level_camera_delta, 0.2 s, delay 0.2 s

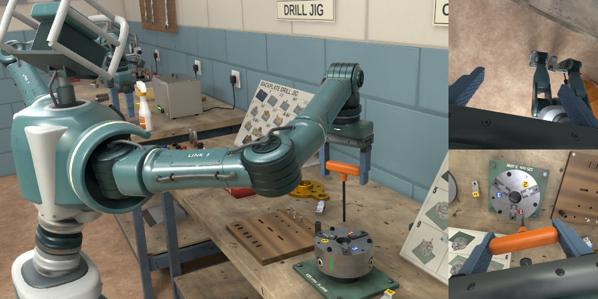R 231 387 973, 0 100 1, -72 0 70, 83. L -334 317 1448, 0 100 0, 54 0 -84, 110. Base. Camera 628, -2 31 95, 100 7 0

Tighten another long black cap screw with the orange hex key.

R543512459500492499490 L500500500
